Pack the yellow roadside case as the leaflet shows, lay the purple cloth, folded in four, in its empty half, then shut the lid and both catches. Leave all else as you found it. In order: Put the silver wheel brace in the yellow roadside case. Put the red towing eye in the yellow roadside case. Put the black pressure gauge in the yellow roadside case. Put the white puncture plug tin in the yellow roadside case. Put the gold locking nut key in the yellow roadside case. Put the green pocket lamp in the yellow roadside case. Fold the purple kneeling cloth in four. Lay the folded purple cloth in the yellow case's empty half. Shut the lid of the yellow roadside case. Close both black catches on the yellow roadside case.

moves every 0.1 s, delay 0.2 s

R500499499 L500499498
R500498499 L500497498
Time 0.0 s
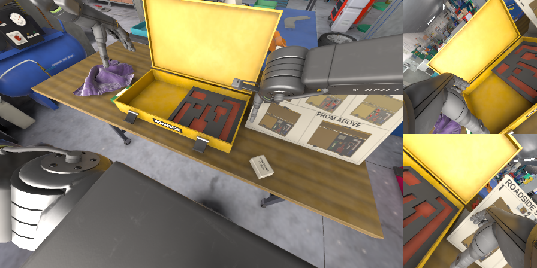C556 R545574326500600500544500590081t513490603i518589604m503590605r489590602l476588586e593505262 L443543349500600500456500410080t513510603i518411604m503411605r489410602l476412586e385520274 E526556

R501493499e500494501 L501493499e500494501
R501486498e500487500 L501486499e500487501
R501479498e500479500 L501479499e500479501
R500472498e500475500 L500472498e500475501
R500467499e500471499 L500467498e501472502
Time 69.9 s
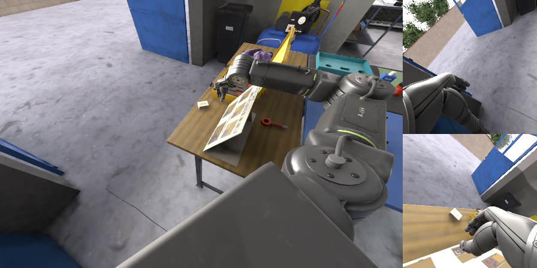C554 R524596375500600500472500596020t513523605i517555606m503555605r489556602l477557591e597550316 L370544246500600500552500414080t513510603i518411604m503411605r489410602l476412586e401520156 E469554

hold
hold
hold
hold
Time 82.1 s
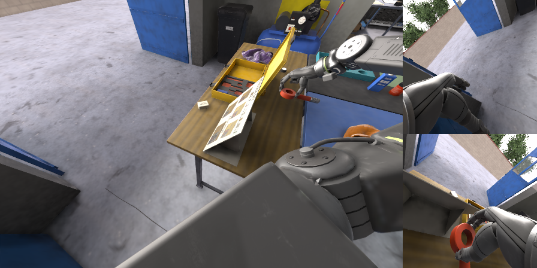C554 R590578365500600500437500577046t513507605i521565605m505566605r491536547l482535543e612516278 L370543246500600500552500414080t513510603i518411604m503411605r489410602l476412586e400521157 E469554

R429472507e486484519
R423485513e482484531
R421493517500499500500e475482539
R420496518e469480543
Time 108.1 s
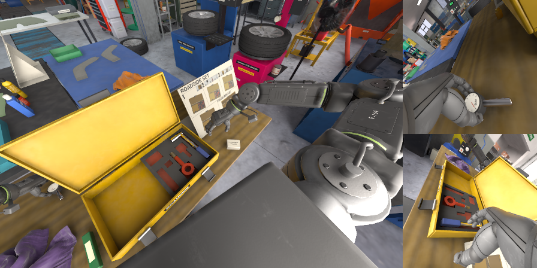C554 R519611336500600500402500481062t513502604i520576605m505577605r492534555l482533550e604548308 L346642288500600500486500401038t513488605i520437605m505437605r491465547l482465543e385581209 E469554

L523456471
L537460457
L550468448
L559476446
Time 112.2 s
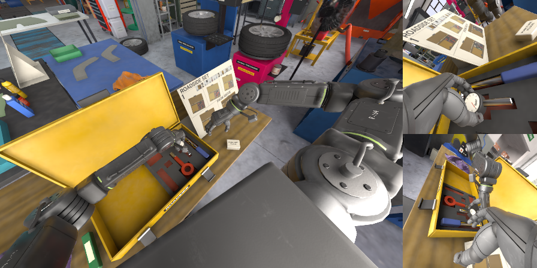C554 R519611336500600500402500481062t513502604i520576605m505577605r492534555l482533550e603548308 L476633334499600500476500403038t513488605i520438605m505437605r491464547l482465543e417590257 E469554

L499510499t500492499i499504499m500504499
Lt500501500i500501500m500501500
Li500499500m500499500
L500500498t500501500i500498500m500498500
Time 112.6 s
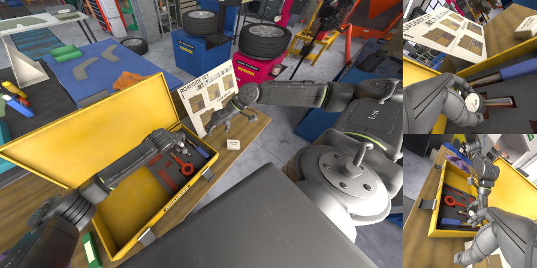C554 R519611336500600500402500481062t513502604i520576605m505577605r492534555l482533550e603548308 L475636334499600500476500403038t513489605i520438605m505437605r491464547l482465543e417591257 E469554

L500499498t500501500i500497500m500497500
Lt500502500i500497500m500497500
Lt500503500i500495500m500495500r500500501l500500502
Lt500501500r500502505l500501503
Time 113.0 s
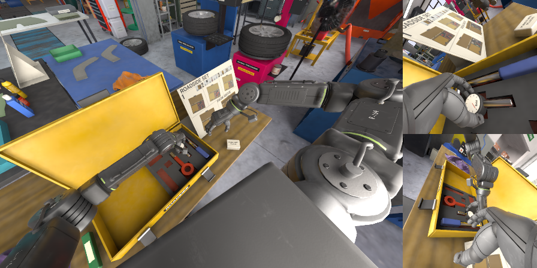C554 R519611336500600500402500481062t513502604i520576605m505577605r492534555l482533550e603548308 L476637334499600500476500403043t513491605i520435605m505435606r491464547l482465543e418592257 E469554

Li500497500r500501504l500502505
Lt500499500
Lr500501503l500500502
Ll501500501
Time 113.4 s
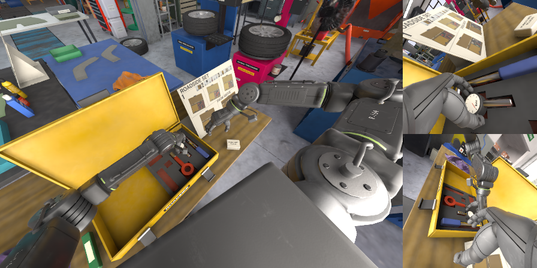C554 R519611336500600500402500481062t513502604i520576605m505577605r492534555l482533550e603548308 L476637334499600500476500403050t513493605i520431605m505430606r491466551l482466546e418592257 E469554

Lr500501503l501500501
Ll501500501
Ll500500501
Ll500500501
hold
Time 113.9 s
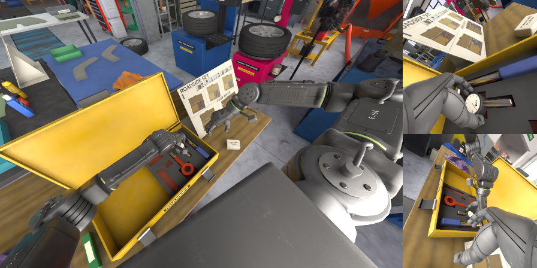C554 R519611336500600500402500481062t513502604i520576605m505577605r492534555l482533550e603548308 L476637334499600500476500403049t513492605i520430605m505430606r491467555l482467549e418592257 E469554

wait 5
R506505500500502500500t500495500i500505500m500504500 L499494499
R514513502500504500500t500490500i500508501m500510501 L499487499
R528525505500508500500 L499476499
R540535508501512500500i500505500m500505500 L500469499
R548542509501515500500 L500469499
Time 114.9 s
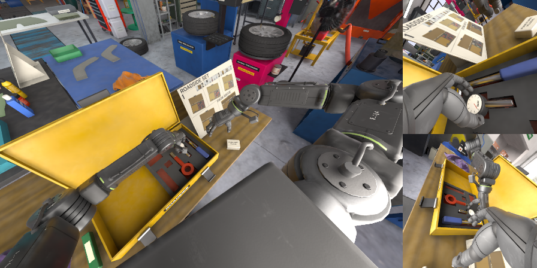C554 R522614337500600499401500484076t513494604i520583606m505584606r492534555l482533550e604548307 L475635334499600500476500403049t513492605i520430605m505430606r491467555l482467550e417591257 E469554

R550543509500515500500 L500474498
R543537508500513499500e508502485 L500483498
R532527506500510499500 L499491499e497494503
R519516503 L499497499500500499500
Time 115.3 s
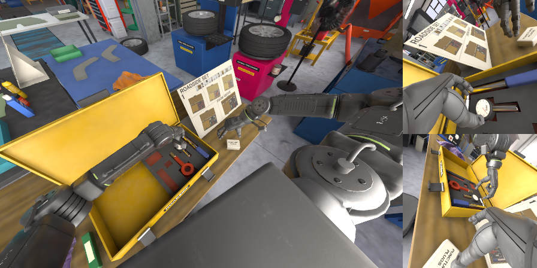C554 R536627340499600499400499499081t513492604i520585606m505586605r492534555l482533550e608548301 L475626334499600500476500403049t513492605i520430605m505430606r491467555l482467550e416588259 E469554

hold
L500499499
hold
hold
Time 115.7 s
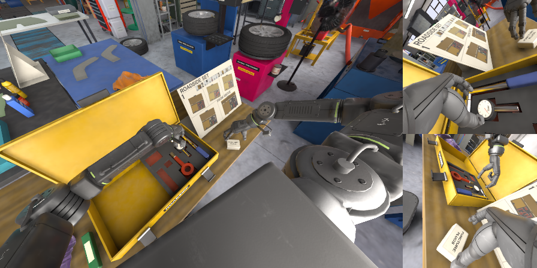C554 R543632341500600499400500506081t513492604i520585606m505586605r492534555l482533550e610548299 L475624334500600500476500403049t513492605i520430605m505430606r491467555l482467550e415587259 E469554

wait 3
R498498498
hold
R498498498
hold
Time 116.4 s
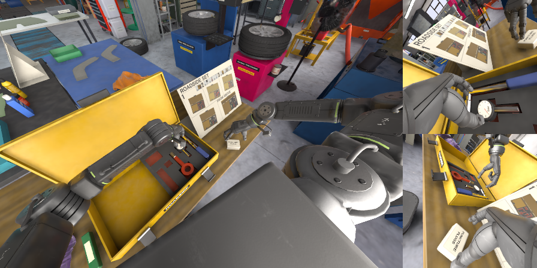C554 R543632341500600499400500506081t513492604i520585606m505586605r492534555l482533550e610548299 L475624334500600500476500403049t513492605i520430605m505430606r491467555l482467550e415587259 E469554

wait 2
R499505498
R498511498
R498519498
R498523498
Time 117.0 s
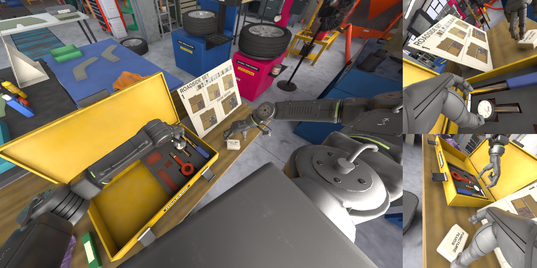C554 R542632341500600499400500506081t513492604i520585606m505586605r492534555l482533550e610548299 L475624334500600500476500403049t513492605i520430605m505430606r491467555l482467550e415587259 E469554

R499523498501500500500
R500520498
R500512498
hold
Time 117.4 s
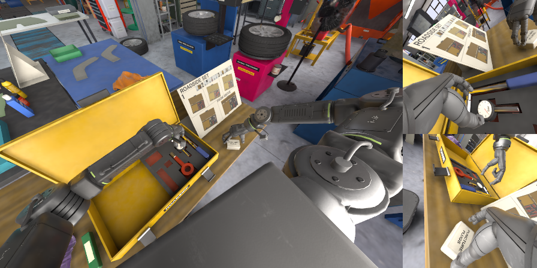C554 R542639341500600499400500506081t513492604i520585606m505586605r492534555l482533550e607550302 L475624334500600500476500403049t513492605i520430605m505430606r491467555l482467550e415587259 E469554

hold
Rt500504501i500500499m500498500
Rt500506501i500498500m500495500
Rt500506500i500499499
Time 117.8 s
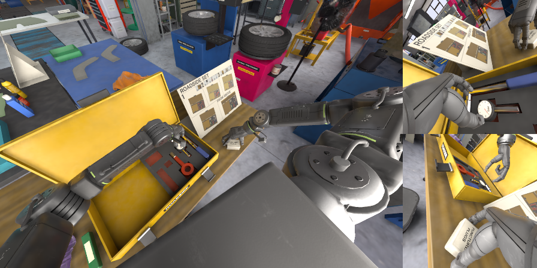C554 R542643341500600500400500506081t513492604i520585606m505586605r492534555l482533550e606550304 L475624334500600500476500403049t513492605i520430605m505430606r491467555l482467550e415587259 E469554

Ri500501499m500495500
Rt500498500i501505499m500495500
Ri501507498m500495500
Rt500498500m500495500
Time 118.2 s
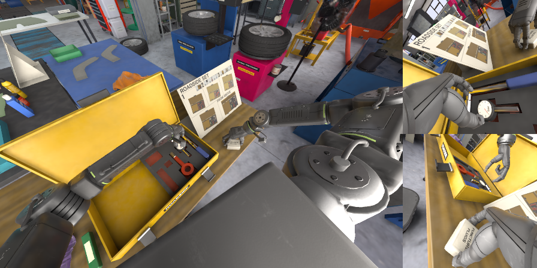C554 R542643341500600500400500506070t513498604i519580607m505581605r492534555l482533550e606550304 L475624334500600500476500403049t513492605i520430605m505430606r491467555l482467550e415587259 E469554

Rm500495500
Rt500499500m500495500
Rm500495500
Rt500505501i500501500m500499500
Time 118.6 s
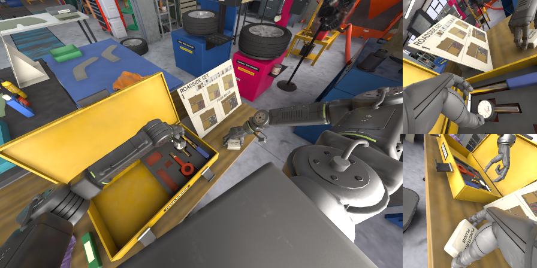C554 R542643341500600500400500506072t513495605i520585606m505575605r492534555l482533550e606550304 L475624334500600500476500403049t513492605i520430605m505430606r491467555l482467550e415587259 E469554

Rt500513502i500497501m500498500r500500498l500500499
Rt500518502i499494502m500495499l501500498
Rm500491498r500500497
Rt500511501l501500498
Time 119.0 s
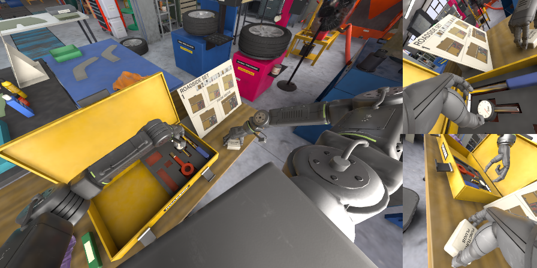C554 R542643341500600500400500506068t513498605i520584606m505575606r492534554l482533549e606550304 L475624334500600500476500403049t513492605i520430605m505430606r491467555l482467550e415587259 E469554

Rt499509500m500488498r500500498l500500498
Rt499509501r500500498l500500498
Rt499510501i500499500m500489499r500500498l500500498
hold
Rt499511501r500500498l500501498
hold
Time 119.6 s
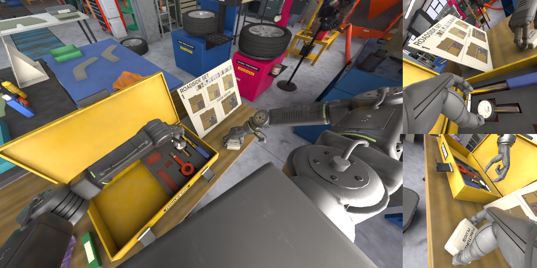C554 R542643341500600500400500506065t513500606i519579607m505575605r492534550l482533545e606550304 L475624334500600500476500403049t513492605i520430605m505430606r491467555l482467550e415587259 E469554

R499495499
R499487499m500489499r500501499l500501499
R499479499
R500474499
R500476499
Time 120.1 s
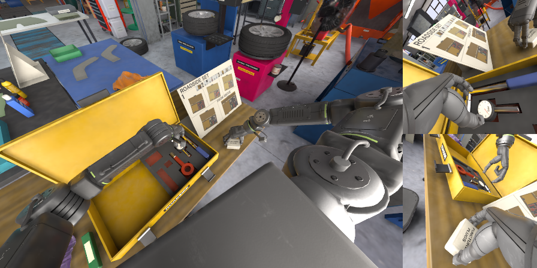C554 R542641341500600500400500506065t513500606i519579607m505575605r492534548l482534544e607550303 L475624334500600500476500403049t513492605i520430605m505430606r491467555l482467550e415587259 E469554

Rr500501499l500501499
hold
hold
hold
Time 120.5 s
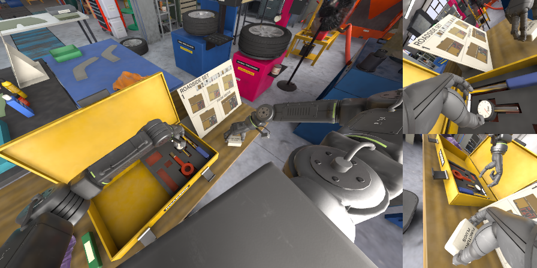C554 R542634341500600500400500506065t513500606i519579607m505575605r492535548l482535543e609549300 L475624334500600500476500403049t513492605i520430605m505430606r491467555l482467550e415587259 E469554

R499492501500502500500 L494496495
R498484504500505500500 L488491490
R497471508500509500500e506499488 L477483482500499500500
R496460511500513500500e508499486 L466477475e465483482
R495452514500516500500e508499485 L456469468500498500500e454472475
